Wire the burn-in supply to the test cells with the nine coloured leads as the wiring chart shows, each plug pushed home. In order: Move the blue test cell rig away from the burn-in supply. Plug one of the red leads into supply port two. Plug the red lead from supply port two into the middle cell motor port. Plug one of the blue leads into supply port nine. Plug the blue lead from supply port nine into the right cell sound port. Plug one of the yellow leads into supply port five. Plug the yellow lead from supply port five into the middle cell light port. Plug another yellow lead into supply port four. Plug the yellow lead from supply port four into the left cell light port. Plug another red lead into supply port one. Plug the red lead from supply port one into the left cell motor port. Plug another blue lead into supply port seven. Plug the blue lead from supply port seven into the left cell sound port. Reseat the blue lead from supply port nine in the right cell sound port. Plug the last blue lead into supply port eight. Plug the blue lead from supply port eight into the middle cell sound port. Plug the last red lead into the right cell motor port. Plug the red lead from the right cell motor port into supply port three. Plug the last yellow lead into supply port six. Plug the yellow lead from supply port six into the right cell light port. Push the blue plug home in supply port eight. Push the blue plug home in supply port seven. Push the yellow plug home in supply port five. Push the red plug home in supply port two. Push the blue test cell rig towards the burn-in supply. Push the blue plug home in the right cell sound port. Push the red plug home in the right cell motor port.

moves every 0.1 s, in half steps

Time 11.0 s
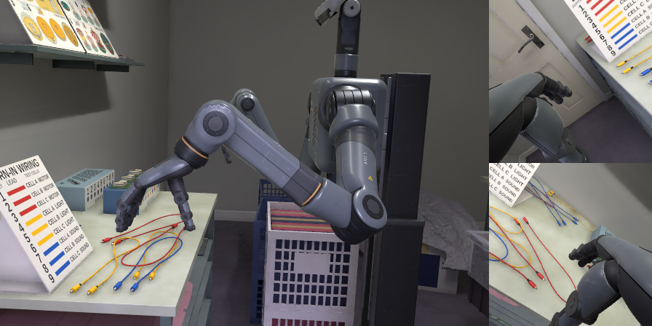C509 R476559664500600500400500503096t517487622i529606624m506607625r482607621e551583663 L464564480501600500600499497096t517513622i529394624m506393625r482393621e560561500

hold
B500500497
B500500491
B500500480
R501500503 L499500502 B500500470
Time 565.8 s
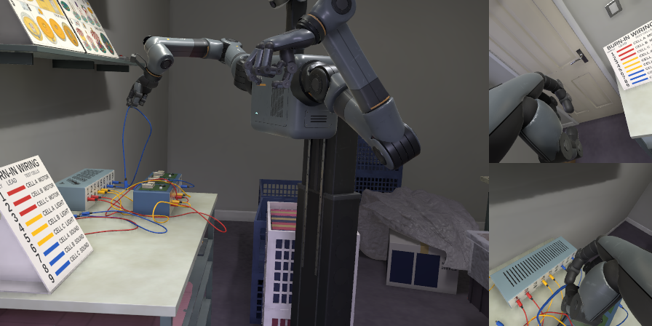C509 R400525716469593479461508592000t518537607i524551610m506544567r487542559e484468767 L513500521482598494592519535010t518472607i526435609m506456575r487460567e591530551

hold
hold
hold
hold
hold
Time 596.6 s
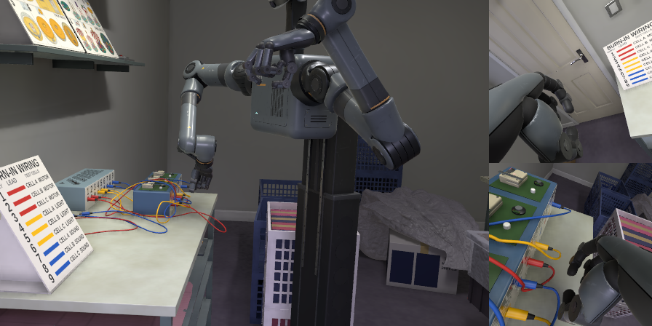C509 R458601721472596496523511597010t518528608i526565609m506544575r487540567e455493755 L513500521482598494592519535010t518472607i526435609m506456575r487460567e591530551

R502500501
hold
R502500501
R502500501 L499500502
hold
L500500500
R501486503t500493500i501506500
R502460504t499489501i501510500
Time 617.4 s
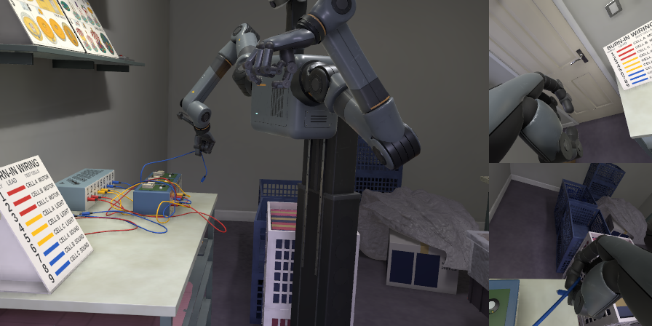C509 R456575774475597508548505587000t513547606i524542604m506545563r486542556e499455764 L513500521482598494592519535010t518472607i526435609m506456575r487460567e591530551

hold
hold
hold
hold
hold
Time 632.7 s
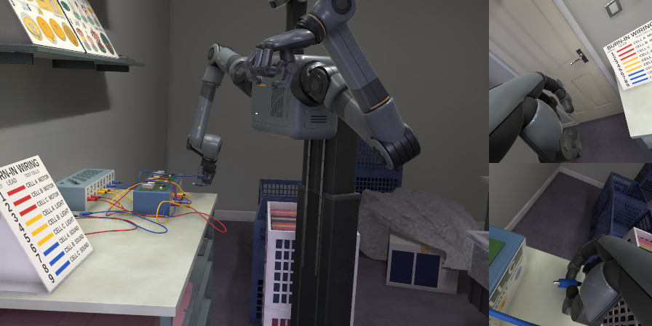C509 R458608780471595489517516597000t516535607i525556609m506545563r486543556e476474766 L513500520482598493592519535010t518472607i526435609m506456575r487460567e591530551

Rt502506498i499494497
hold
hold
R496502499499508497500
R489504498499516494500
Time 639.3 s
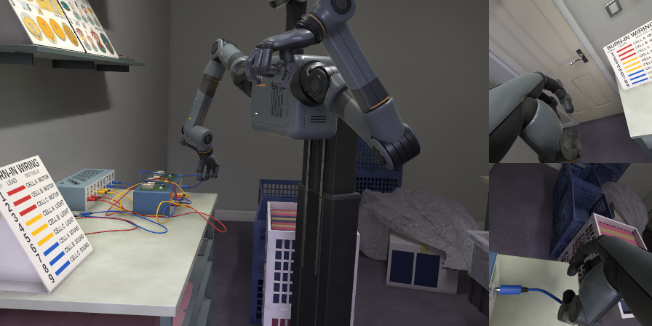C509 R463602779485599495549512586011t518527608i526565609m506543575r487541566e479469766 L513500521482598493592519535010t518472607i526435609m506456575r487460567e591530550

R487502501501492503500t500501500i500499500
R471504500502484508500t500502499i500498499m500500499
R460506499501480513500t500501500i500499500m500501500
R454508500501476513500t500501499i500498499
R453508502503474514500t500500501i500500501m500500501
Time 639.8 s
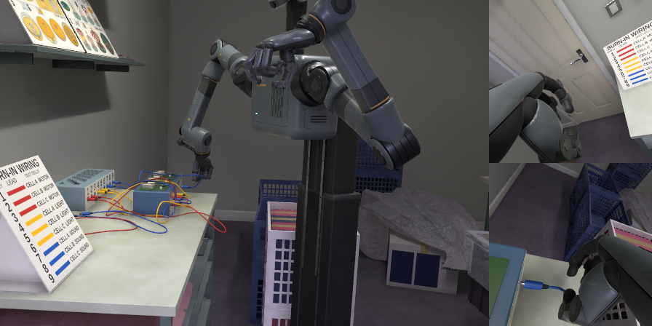C509 R454603779478597493535515593009t518529607i525564609m506544575r487541566e478471766 L513500521482598494592519535010t518472607i526435609m506456575r487460567e591530550

R454508500503474514500
R463510501502480511500
R474514499500488507500
R486518500499494504500
R494520501
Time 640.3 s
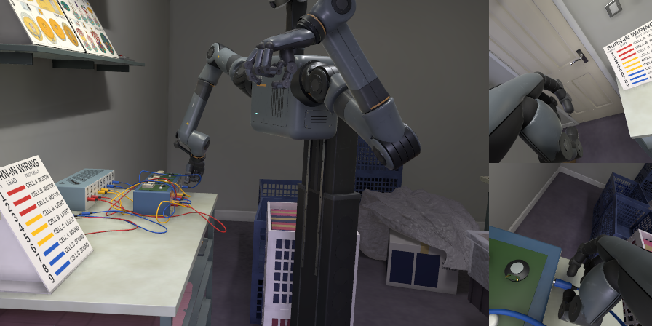C509 R445607779471595489518516597009t518529608i525564609m506544575r487541566e475474766 L513500521482598494592519535010t518472607i526435609m506456575r487460567e591530550

R497520501
R498518499
R500512500
hold
hold
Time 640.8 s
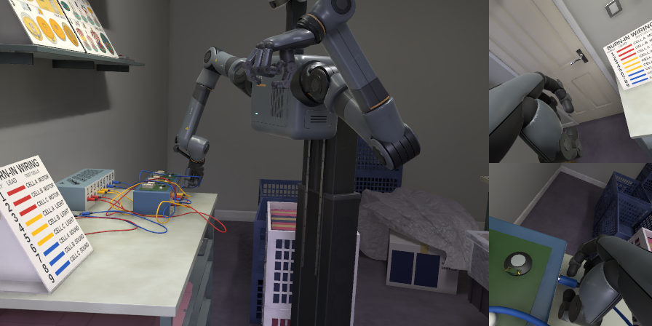C509 R445611779471595490518516597009t518529608i525564609m506544575r487541566e473478766 L513500521482598494592519535010t518472607i526435609m506456575r487460567e591530550

Rt500502499i500497499
Rt500505499i500494499
hold
Rt500503500i500495500
Rt500502500i500501500
hold
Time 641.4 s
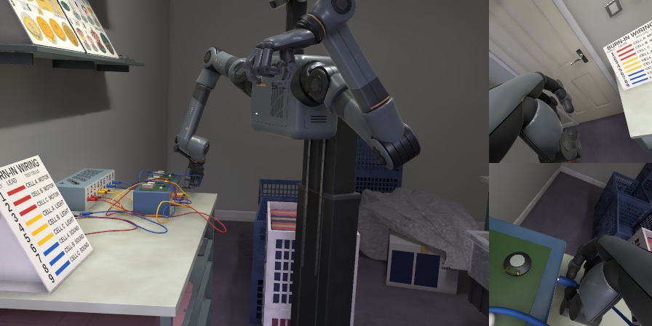C509 R445611779471595490518516597002t518533607i525558609m506544575r487541566e473478766 L513500521482598493592519535010t518472607i526435609m506456575r487460567e591530550

Rt500503500
Rt500503500
Rt500504500
Rt500501500
Rt501506497i500493497m500500498r500500499
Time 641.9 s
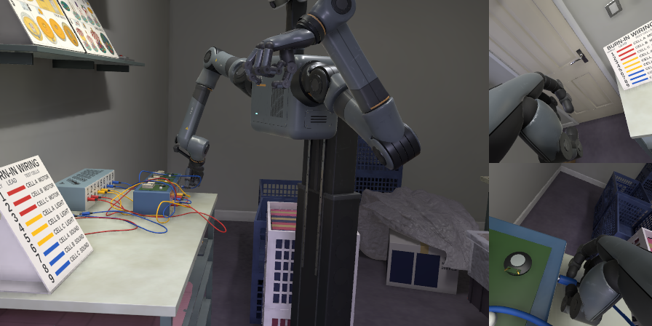C509 R445611779471595490518516597000t517536608i525561609m506544575r487541566e473478766 L513500521482598494592519535010t518472607i526435609m506456575r487460567e591530550

Rt502513492i499485492m500500497r500500497
Rt503519488i498481488
Rm500500497r500500497
Ri499482488m500500497r500500497
Rt504518490m500500497
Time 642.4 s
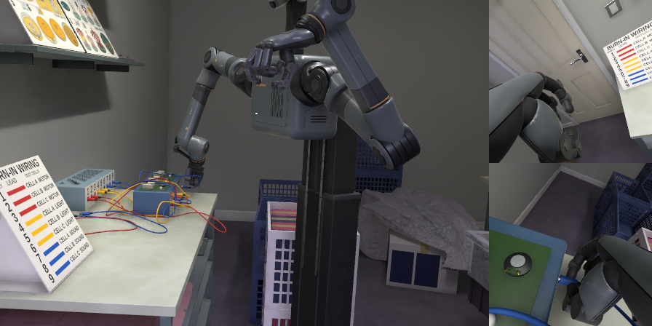C509 R445611779471595490518516597000t517538606i525558608m506544571r487541563e473478766 L513500521482598493592519535010t518472607i526435609m506456575r487460567e591530550

Rm500500497r500500497
Rm500500497r500500497
hold
R499498497t504518489i499481488m500500497r500501497
R496496495
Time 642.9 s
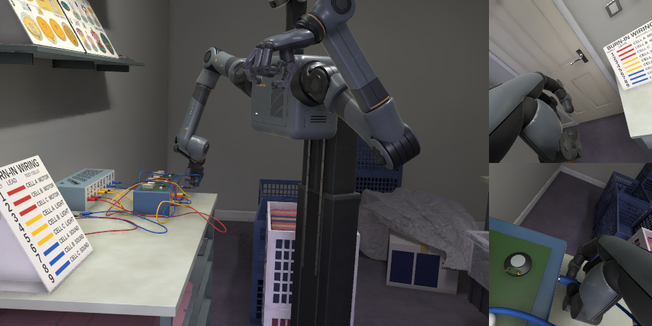C509 R445611779471595490518516597000t517539606i525558609m506544567r487541559e473478766 L513500521482598493592519535010t518472607i526435609m506456575r487460567e591530550

R492496494
R490496493t504518489m500501498r500501499
R488496492
L501502496
R488498492
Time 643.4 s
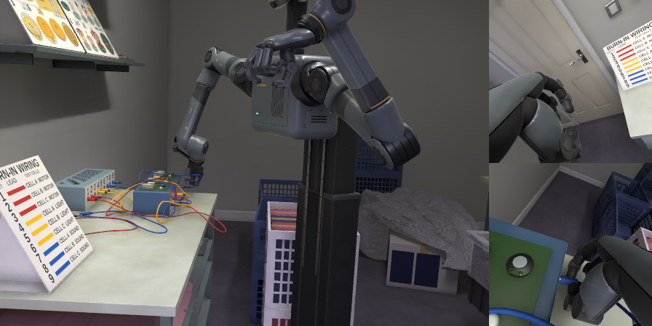C509 R445610779471595490519516597000t516540606i525559609m506545564r486542557e473478766 L513500521482598493592519535010t518472607i526435609m506456575r487460567e591530550

L499502497
hold
hold
R490498490
hold
R483498489
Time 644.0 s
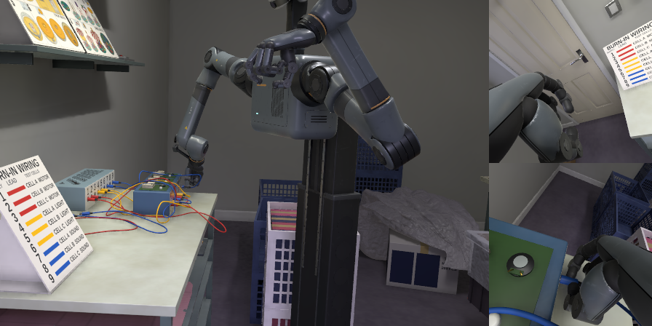C509 R445610779471595490519516597000t516540606i525559609m506545564r486542557e473478766 L513500521482598493592519535010t518472607i526435609m506456575r487460567e591531551

R475498488
R473498486
hold
R477496487
R477494487
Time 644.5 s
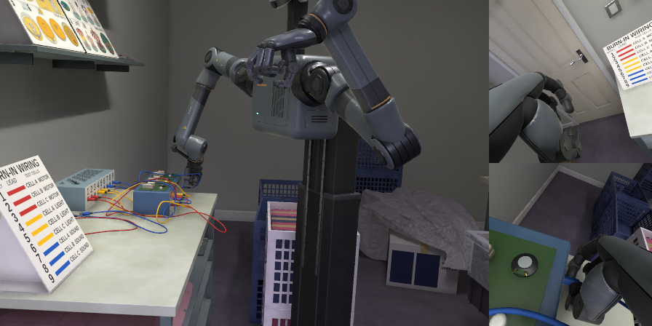C509 R444610779471595490520516597000t514540606i525559609m506545564r486542557e472478766 L513500521482598493592519535010t518472607i526435609m506456575r487460567e591531551

hold
Ri498479486m500500499
R477498487
R478502490
R478504490
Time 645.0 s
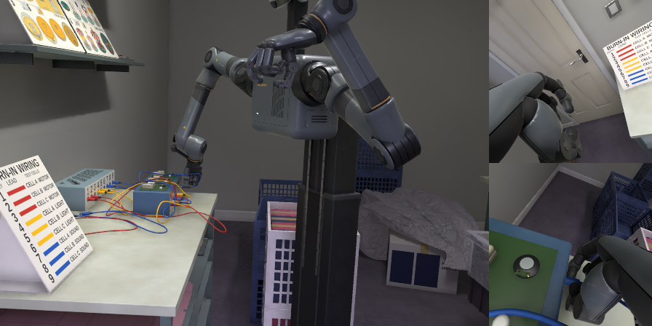C509 R443610779471595490520516597000t514540606i525559609m506545563r486542557e472478766 L514500521482598493592519535010t518472607i526435609m506456575r487460567e591531551

hold
R481500489
hold
R487500491
R496500495t507517490
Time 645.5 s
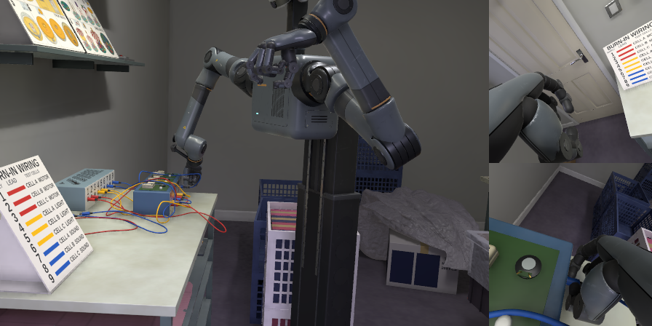C509 R443610779471595490519516597000t514540606i525559609m506545563r486542557e472478766 L514500521482598493592519535010t518472607i526435609m506456575r487460567e591531551

R498500496t506514492i499482489m500500502r500500501 L495502497
R498500496t504504497i499491495m500500506r500499505
Rt503494501i500500499m500499507r500500507 L498500499
Rt503492501i500502500m500500506r500498509
Rt502492501m500500506
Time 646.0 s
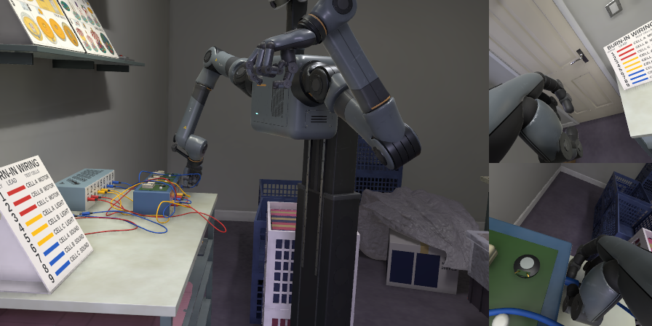C509 R443610779471595490518516597000t517536607i525560609m506544570r487542563e472478766 L513500521482598493592519535010t518472607i526435609m506456575r487460567e591530551

R498502496i500502500m500500505 L496500499
Rt500498501
R500500500t500499500 L500500500
R502488501t500497500i500504500
R504472501 L503500499
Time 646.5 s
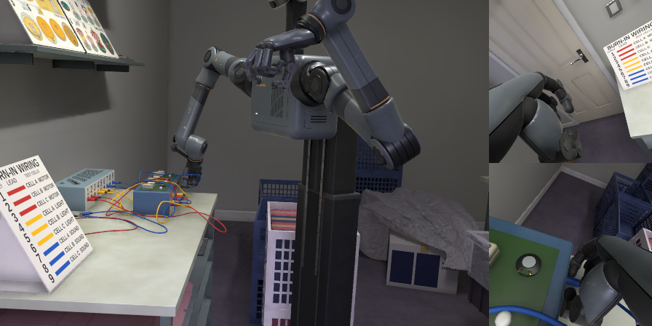C509 R443609779471595489518516597007t517530607i525563609m506544575r487540567e473477766 L513500521482598493592519535010t518472607i526435609m506456575r487460567e591530550

R523466499
R548470501i500501500
R558476503i500499500
R555480501e528476502
R534488499
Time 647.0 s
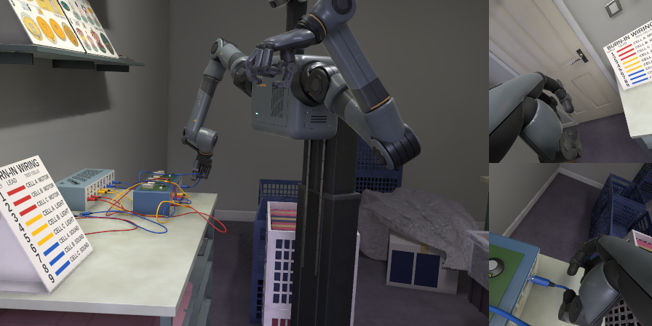C509 R455602779471595490518516597011t517528607i526565609m506544575r487540567e480469766 L513500520482598494592519535010t518472607i526435609m506456575r487460567e591530551

R513496499
hold
hold
R497500501
Rt500501500i500499500
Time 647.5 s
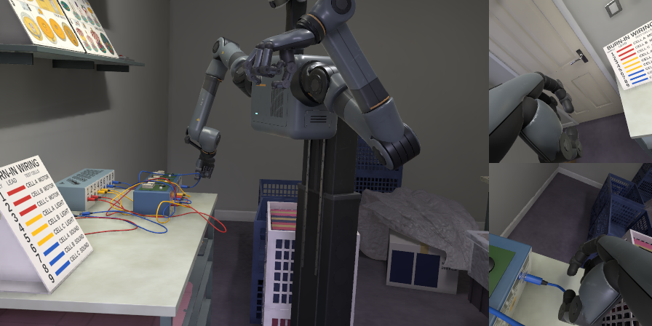C509 R456601778471595490518516597011t517528607i526565609m506544575r487540567e481468766 L513500521482598494592519535010t518472607i526435609m506456575r487460567e591530551

R487504501i500498499
R470508501t500500501i500499500
R458512501t500501500
R454514500
R463516501
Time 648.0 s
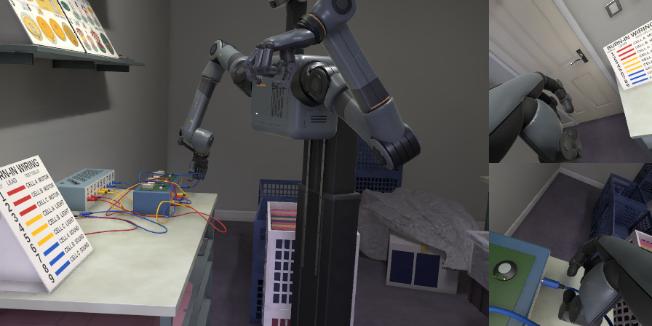C509 R448604779471595490518516597009t517529608i526564609m506544575r487540567e478471766 L513500521482598494592519535010t518472607i526435609m506456575r487460567e591530551

R477516501
R487518501
R494518501
R497520501
R498520499
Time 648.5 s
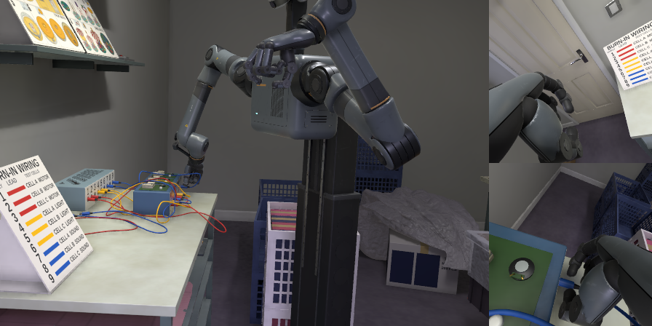C509 R444609779471595489518516597009t517529607i526564609m506544575r487540567e473476766 L513500521482598494592519535010t518472607i526435609m506456575r487460567e591530551

R498514499
hold
hold
Ri500499500
Rt500504500i500495500
hold
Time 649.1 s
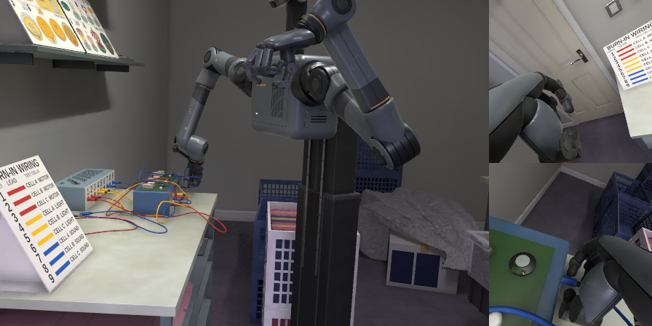C509 R444611779471595490518516597008t517530607i525563609m506544575r487540567e472478766 L513500521482598494592519535010t518472607i526435609m506456575r487460567e591530551

Ri500495500
Rt500502500i500500499
R500500500t500502500i500501500
Rt500502500
Rt500503500
Rt500504500
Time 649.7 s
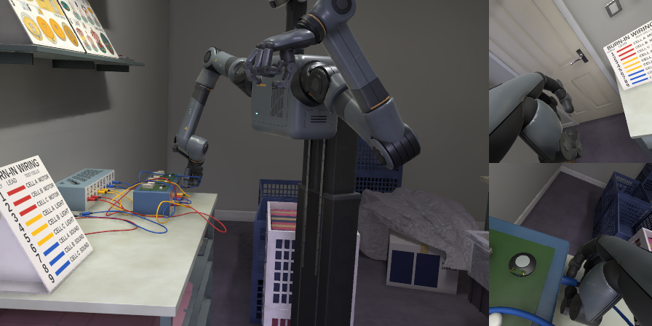C509 R444611779471595490518516597002t517534608i525561609m506544575r487540567e472478766 L513500520482598494592519535010t518472607i526435609m506456575r487460567e591530551

Rt500504500
Rt501504498i500495498m500500499r500500499
Rt502511494i499487493m500500497r500500497
Rt503518489i498481488
Rt503519488i498481487m500500497r500500497
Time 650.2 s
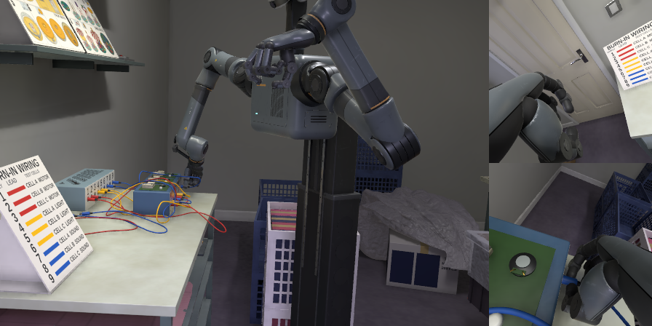C509 R444611779471595490518516597000t517538607i525559608m506544572r487540564e472478766 L513500521482598493592519535010t518472607i526435609m506456575r487460567e591530551

Ri499482488m500500497r500500497
Rm500500497r500500497
Rt504518490m500500497r500500497
Rm500500497r500500497
hold
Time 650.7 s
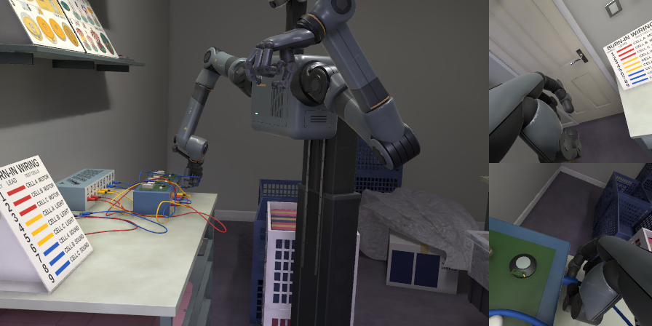C509 R444611779471595490519516597000t516538606i525558608m506544568r487540560e472478766 L513500521482598493592519535010t518472607i526435609m506456575r487460567e591530551

Rm500500497r500501497
R499498494
R493496493
R485496490i499482489m500501498r500501499
R477498487
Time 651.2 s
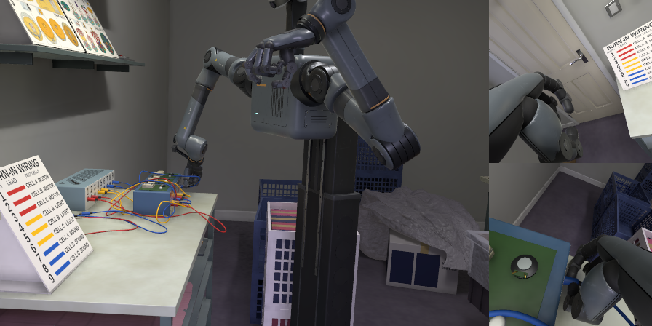C509 R444610779471595490519516597000t516539606i525559608m506544565r487541557e472478766 L513500521482598493592519535010t518472607i526435609m506456575r487460567e591530550

L499502497
L498502496
R493500493 L498502496
R501500496500496500500r500501500
Rt504510495i499487493m500499503r500500502
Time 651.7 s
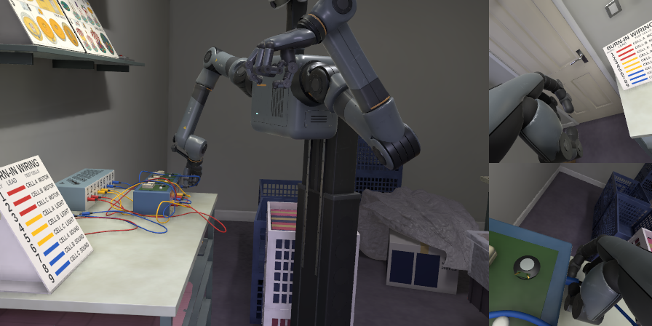C509 R443610779471595490519516597000t515539606i525559608m506545564r487542557e472478766 L513500521482598493592519535010t518472607i526435609m506456575r487460567e591531551

R499500494t503499499i500496498m500498507r500499505
Rt502493501i500502500m500500508r500498509
R498500496t502493501m500500506r500498507 L498500499
Rt501494501i500502501m500500505r500499505 L496500499
R498496499t500497501
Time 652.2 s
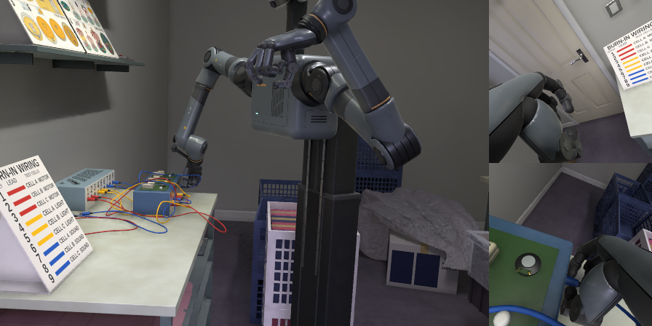C509 R443610779471595490518516597004t517532608i525561609m506544573r487540566e472478765 L513500520482598494592519535010t518472607i526435609m506456575r487460567e591530551

R503482499t500499500
R512468501t500497500i500503500
R535468502t500497500i500504500
R555474501t500497500
R558478501
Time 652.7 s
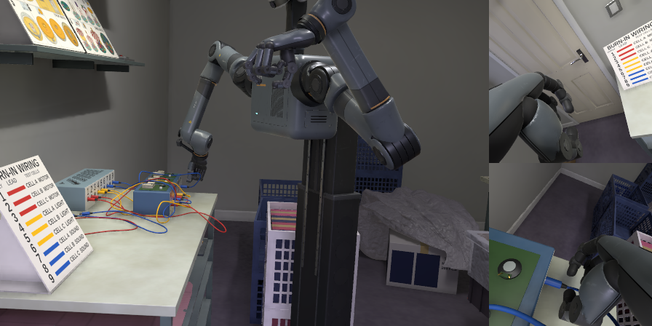C509 R451603779471595490517516597010t517528608i526565610m506544575r487540566e479469766 L513500520482598493592519535010t518472607i526435609m506456575r487460567e591530551

R546484500
R524492500i500500499
hold
hold
hold
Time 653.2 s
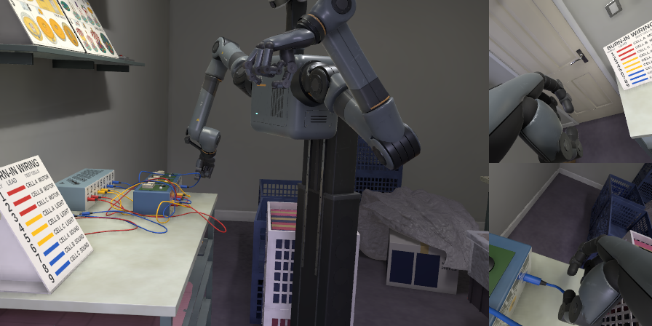C509 R456601779471595490518516597011t517528608i526565609m506544575r487540566e480468766 L513500521482598493592519535010t518472607i526435609m506456575r487460567e591530550

hold
R502474501t500498500i500501500
R500446500t500495500i500504500e547456496
R500430500
R497424498
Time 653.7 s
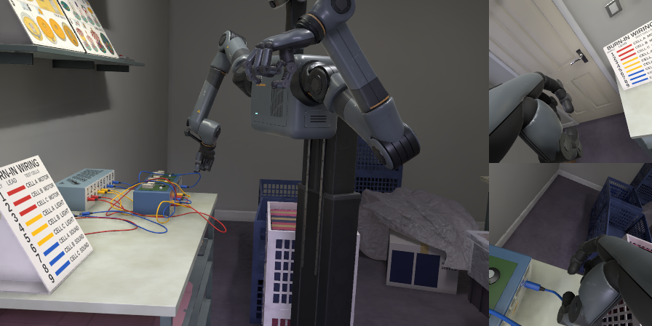C509 R456592779471595490518516597016t517524608i526568609m506544575r487540566e489460765 L513500521482598493592519535010t518472607i526435609m506456575r487460567e591530551

R476424489503492502500
R450432478504484505500
R423448467507476507500
R404464456510470507500
R402482452508466506500
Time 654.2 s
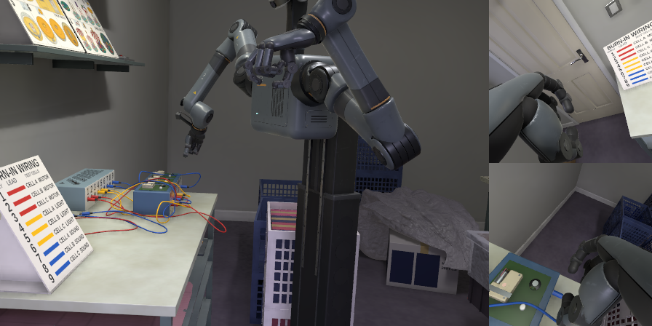C509 R440576771469594490500510599017t517523608i526569609m506544575r487540566e496452761 L513500520482598493592519535010t518472607i526435609m506456575r487460567e591530551

R410496455504466505500 L500500500
R420506457502466504500 L500500500
R429514459502466504500
R433520459501468503500
R435522460500468500500
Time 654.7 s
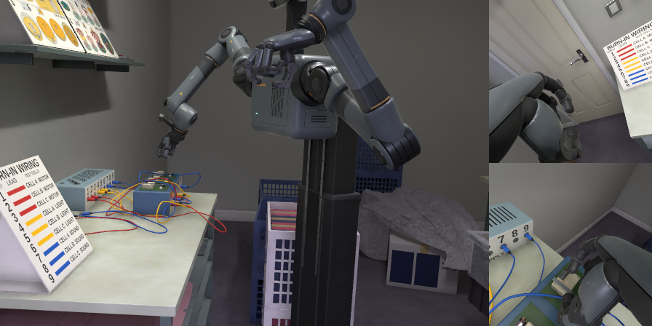C509 R419578759470594483468507595017t517523608i526569609m506544575r487540566e486459764 L513500520482598494592519535010t518472607i526435609m506456575r487460567e591530551

R443520466500472500500
R456518475499478502500
R476510486499488502500
hold
hold
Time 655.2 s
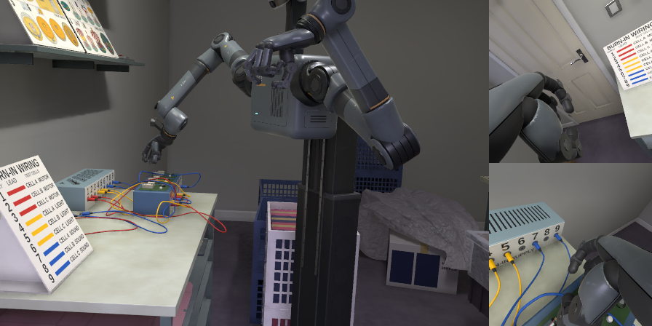C509 R409581753474594478453508588017t517523608i526569609m506544575r487540566e480464764 L513500521482598494592519535010t518472607i526435609m506456575r487460567e591530551

hold
R496506492504492498500t500502500i500498500
R490516483506486495500t500503499
R483524479508482491500t500502500
R484526477508480491500t500503499i500498499
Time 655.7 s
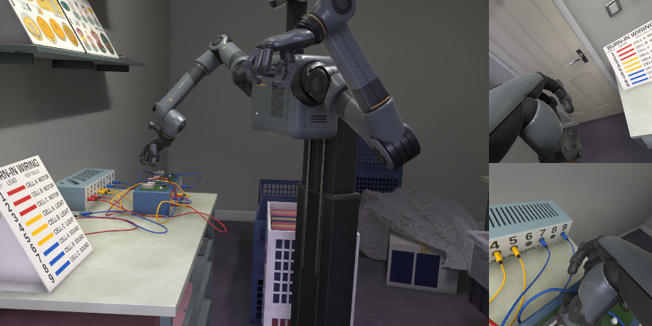C509 R408584751479596479445506584014t517525607i526568609m506544575r487540566e478467765 L513500520482598494592519535010t518472607i526435609m506456575r487460567e591530551

R489528485506486495500t500500501i500500501
R497530493
R501530498i500501501
R500526500t500499500
R500516500
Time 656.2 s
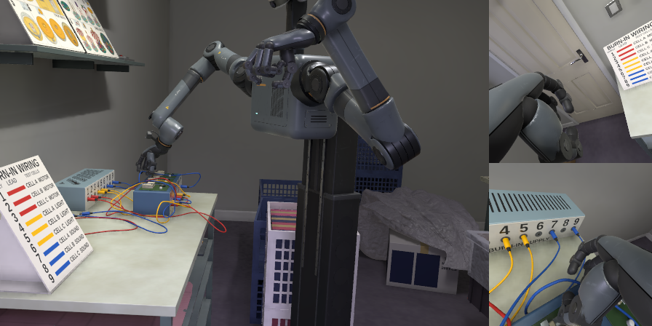C509 R407592748482597481440505580014t517525608i526568609m506544575r487540566e472473764 L513500520482598494592519535010t518472607i526435609m506456575r487460567e591530551

hold
hold
Rt500503500i500497500
Rt500505500i500495500
R500502500i500495500
Ri500494500
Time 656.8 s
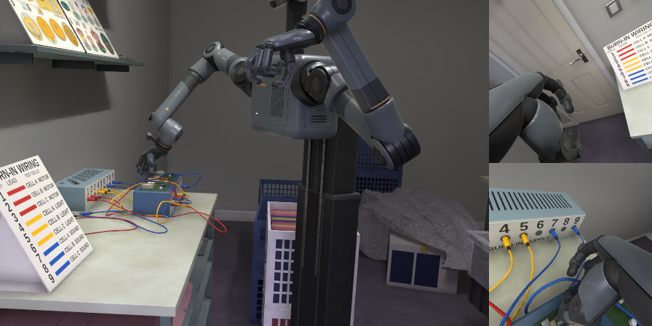C509 R407593748482597481440505580009t518529608i525564609m506544575r487540566e472474764 L513500520482598494592519535010t518472607i526435609m506456575r487460567e591530551

Ri499494500
Rt499501500i499494500
Rt499502500i499494500
Rt499503500i499494499
Rt500504500i500494499
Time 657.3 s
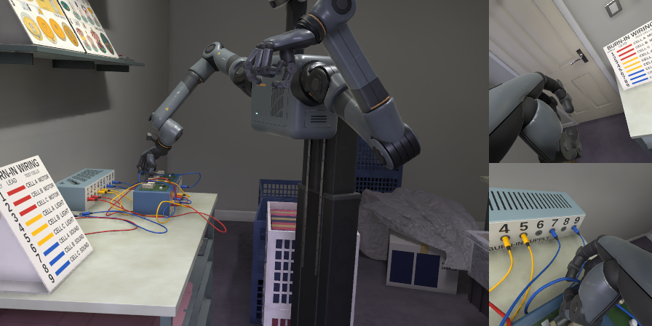C509 R407593749482597481440505580001t517531608i525555609m506544575r487540566e472474764 L513500520482598494592519535010t518472607i526435609m506456575r487460567e591530551

Rt500504500i499495499
Rt500504500i499495500
Rt500505500i500496499
Rt500505500i500497499
Rt500505500
Rt500505499
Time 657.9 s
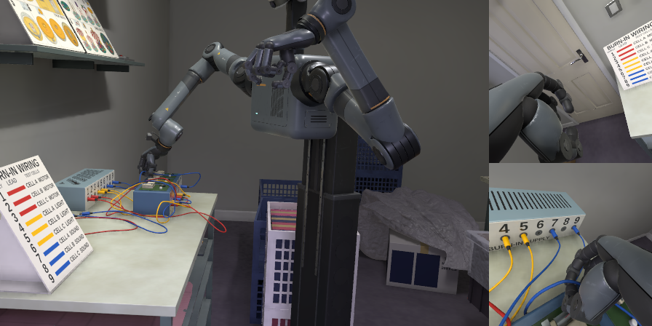C509 R407593749482597481440505580000t517538609i524549609m506544575r487540566e472474764 L513500520482598494592519535010t518472607i526435609m506456575r487460567e591530551

Rt500506499
Rt501506499
Rt501506499
Rt501506499
Rt501503498i500498498
Rt501505497i499495497m500500499r500500499
Rt502509495i500492495m500500497r500500497
Rt502511493i499490493
Rt502511494i499490493m500500497r500500497
R500496500t502509495i499491494m500500497r500500497
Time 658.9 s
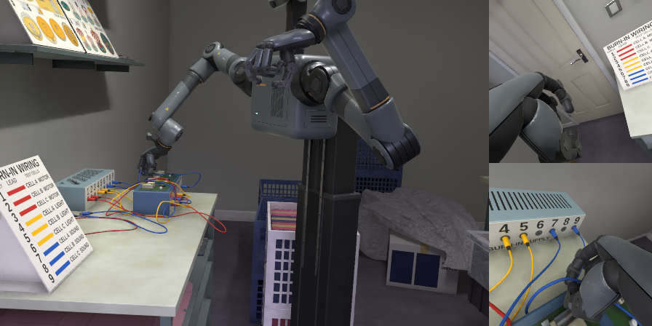C509 R406593749482597481440505580000t516542607i524549609m506544572r487540564e472474764 L513500520482598494592519535010t518472607i526435609m506456575r487460567e591530551

R501476506500504500500t502505498i499494497m500500497r500500497
R501456513500510500500i500495497m500500497r500500497
R503448521500516500500m500500497r500500497
R506452531500522500500m500500497
R507466546500528500500m500500497r500501498
